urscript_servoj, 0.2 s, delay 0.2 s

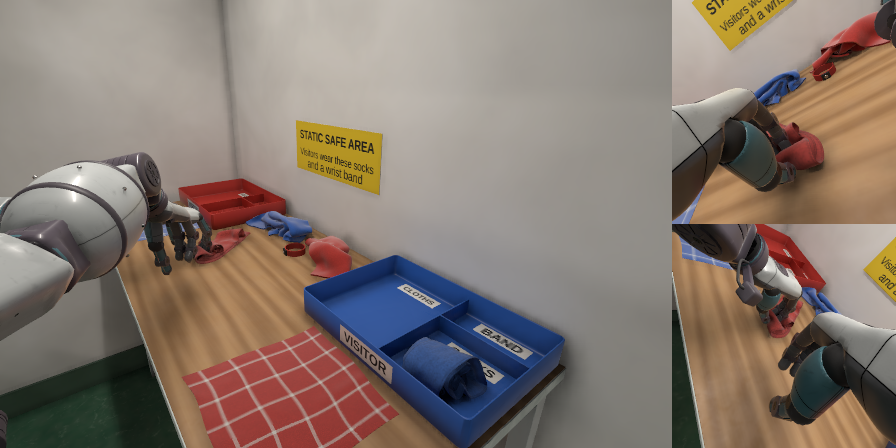R joints 41 46 -60 121 40 -60 20, 510 -54 95, 0 1 -100, 70 71 0, 42, tips 21 26 153, 30 89 155, 6 89 155. L joints 14 26 -35 112 -14 -66 53, 605 130 26, 27 3 -96, -95 -12 -27, 15, tips 22 -40 153, 30 -77 155, 6 -73 155. Torso joints 569. Base. Camera 382 -884 477, 54 76 -36, 82 -57 1
servoj([0.7120, 0.7985, -1.0486, 2.1081, 0.6960, -1.0482, 0.3541]) # right
rq_move(164) # right
set_thumb([0.021, 0.026, 0.153]) # right
set_index([0.030, 0.089, 0.155]) # right
set_middle([0.006, 0.089, 0.155]) # right
servoj([0.2493, 0.4620, -0.6109, 1.9555, -0.2391, -1.1579, 0.9197]) # left
rq_move(223) # left
set_thumb([0.022, -0.040, 0.153]) # left
set_index([0.030, -0.077, 0.155]) # left
set_middle([0.006, -0.073, 0.155]) # left
set_torso([0.569])
set_base([0.000, 0.000, 0.0000])

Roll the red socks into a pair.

servoj([0.7130, 0.7982, -1.0481, 2.1086, 0.6959, -1.0490, 0.3542]) # right
set_index([0.030, 0.090, 0.155]) # right
set_middle([0.006, 0.089, 0.154]) # right
servoj([0.2506, 0.4610, -0.6116, 1.9502, -0.2433, -1.1540, 0.9200]) # left
rq_move(255) # left
set_thumb([0.021, -0.048, 0.154]) # left
set_index([0.030, -0.069, 0.155]) # left
set_middle([0.006, -0.064, 0.155]) # left
set_base([0.000, 0.000, 0.0001])
